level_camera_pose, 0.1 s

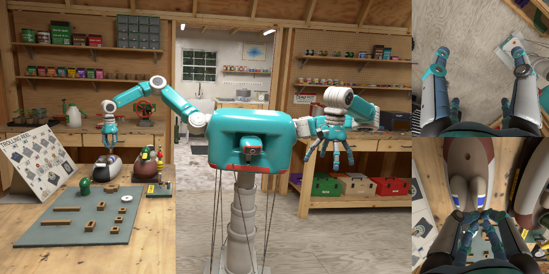R -496 399 1390, 1 100 0, 79 -1 -61, 5, tips 0 -10 122, 9 0 122, 0 9 122, -9 0 122. L 428 269 868, 0 100 0, -99 0 13, 126, tips 0 73 123, 73 0 123, 0 -73 123, -73 0 123. Base. Camera 569, 1 23 97, 100 -4 0
R376600597501600500579499439005t500500500i500500500m500500500r500500500 L607567467500600500401500513126t500500500i500500500m500500500r500500500 B500500500

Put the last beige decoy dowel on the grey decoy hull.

R371601610501600500580499439000t500519487i473500479m500472478r527500479
